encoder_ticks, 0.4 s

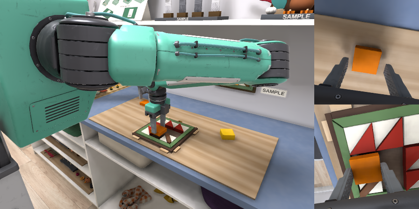R joints 82 39 -109 124 71 -74 -1, 422 -131 60, 0 0 -100, 100 0 0, 50. L joints 69 28 -82 80 -108 85 49, 658 146 50, 0 0 -100, -3 -100 0, 65. Torso joints 666. Base. Camera -138 -569 484, 72 57 -41, 61 -79 -2
2983,2488,813,3455,2858,1204,2035,50,2833,2371,1118,2961,820,3012,2610,65,666,0,0,2048

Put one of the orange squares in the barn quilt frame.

2976,2487,809,3451,2850,1208,2030,41,2821,2366,1113,2948,812,2997,2605,65,666,0,0,2048
